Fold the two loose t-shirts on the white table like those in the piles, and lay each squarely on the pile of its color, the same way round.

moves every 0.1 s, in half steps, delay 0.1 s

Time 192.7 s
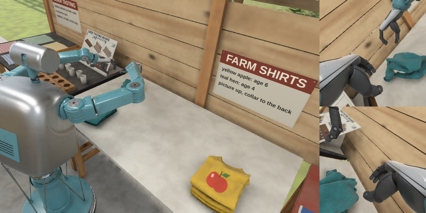C537 R467691602509591541517458589038t515520624i521573625m504573625e473656489 L416691613529594517420534451043t515482624i521424626m504423625e312662574

R503504508 L505504508
R500502502
hold
hold
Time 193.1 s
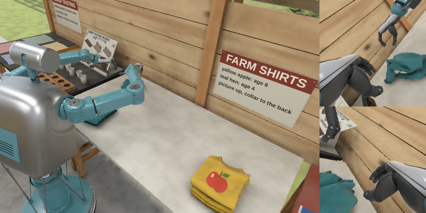C537 R468693604511588545521453586036t515522624i521572625m504573625e473659490 L417693615533593518418537457045t515483624i521424626m504423625e313664574

hold
hold
hold
R502500500
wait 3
R502500494 L504504500502506496500
R503498488500498500500 L508506497501512492500t500499500
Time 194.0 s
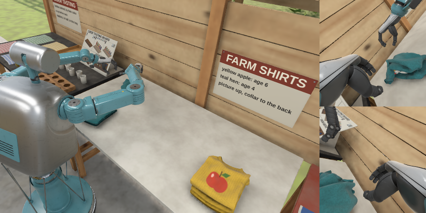C537 R468693604512588545521453586036t515522624i521572625m504573625e473659490 L417693615533593518418538457045t515483624i521424626m504423625e313664574

R505498482500496500500 L512510497501514490500e502510500
R505496480 L516510497503514490500
R506496476500496502500 L520514495503514492500
R506496474500496502500 L522516495503512492500
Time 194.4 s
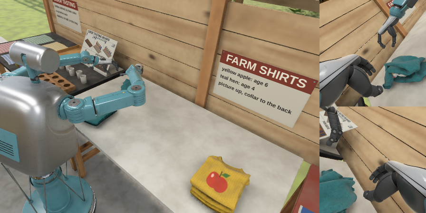C537 R469692600511588546519453586036t515522624i521572625m504573625e475659486 L420694614541590515417544466044t515483624i521424626m504423625e313666574

R508496471500496500500 L524514496503512490500
R508494471 L524516494501512490500
R508494469500496500500 L526516494501514490500
R508494469 L526516494503514490500i500501500
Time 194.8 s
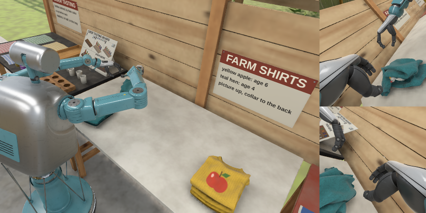C537 R471691595509588546517453587036t515522624i521572625m504573625e477659480 L425697613548587513417549473044t515483624i521424626m504423625e316671573

R508496469500496500500 L526516494503512490500m500501500
R506496472500496500500 L524516494503512492500
R506496474500496500500 L524514496503514492500
R508496473500496502500 L522514497503514492500
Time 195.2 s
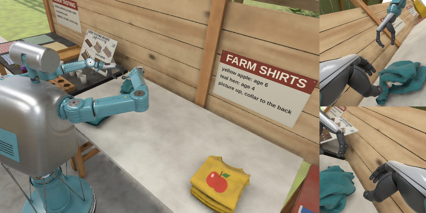C537 R472690588508588547515453587036t515522624i521572625m504573625e480658473 L431701612555583509419556484043t515483624i521424626m504424625e323678569

R506496478 L518512497503514492500t500499500
R505496482500496500500 L514510497503512490500
R503498486 L512510497501512490500
R503500488498496500500 L510508497501512492500
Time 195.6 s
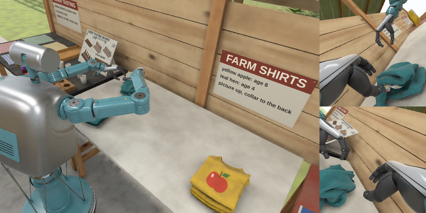C537 R474689583507588547512452587036t515522624i521572625m504573625e481658468 L435703611562579505422562492043t515482624i521424626m504424625e331681565

R502500494 L506504498502508494500
R502500498500500500500
R500500500
hold
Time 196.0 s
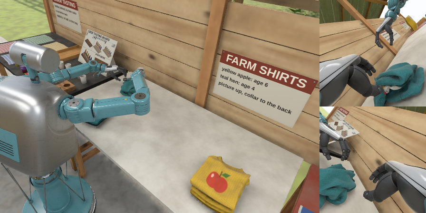C537 R474689582506588547511453588036t515522624i521572625m504573625e481658467 L436704611565576503424565496043t515482624i521424626m504424625e336680562

hold
hold
L504504502m500501500
L508508501
L508510503
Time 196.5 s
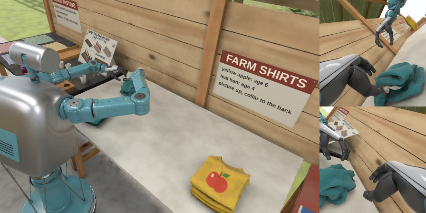C537 R474689582506588547511453587036t515522624i521572625m504573625e481658467 L436704611565576503424565496042t515482624i521424626m504424625e336679562

L506510500e541462479
L504506498e527474484
L502504498e512490493
Re500492500
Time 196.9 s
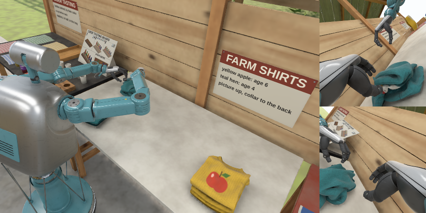C537 R474689582506588547512453587036t515522624i521572625m504573625e481658467 L438706611565576502424565496042t515482624i521424626m504425625e343673558

hold
R500498500
hold
L500500500
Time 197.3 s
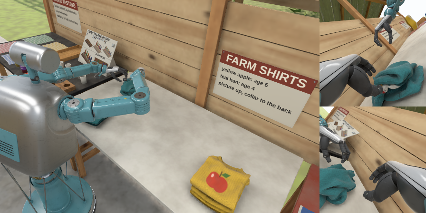C537 R474689582506588547511453587036t515522624i521572625m504573625e481657467 L438706611565576503424565496042t515482624i521424626m504425625e344673558

L498500500
L496500502 B500499498
L494500504 B500499497
L492500505 B500499497
